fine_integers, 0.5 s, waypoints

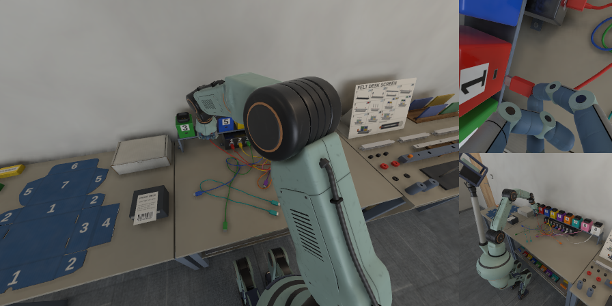R 612 160 149, 34 -5 -94, -91 21 -35, 12, tips 0 28 102, 7 1 145, -5 3 144. Base. Camera 60 192 644, 64 -16 -75, -24 -97 0
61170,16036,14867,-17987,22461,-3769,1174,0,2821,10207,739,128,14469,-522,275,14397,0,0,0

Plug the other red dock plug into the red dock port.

61766,16173,14832,-17901,22634,-3630,774,0,2819,10239,-252,84,13959,468,44,13814,2,4,-1
